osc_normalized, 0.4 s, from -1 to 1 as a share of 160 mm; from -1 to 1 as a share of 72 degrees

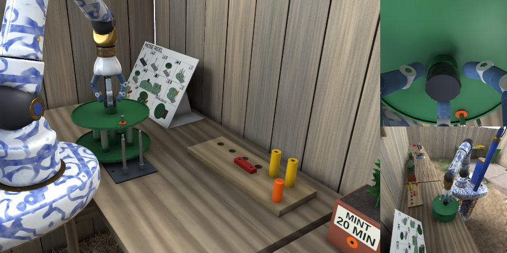R 367 266 192, 0 0 -100, 64 -77 0, 52, tips 0 -34 147, 29 17 147, -30 17 147. Base. Camera -22 -800 613, 50 75 -42, 84 -55 2

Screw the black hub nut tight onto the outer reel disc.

[-0.002, -0.001, 0.000, 0.003, 0.002, 0.639, 0.26, 0.000, 0.000, 0.000, 0.000, 0.000, 0.000, 0.000, 0.000, 0.000, 0.000, 0.000, 0.000]
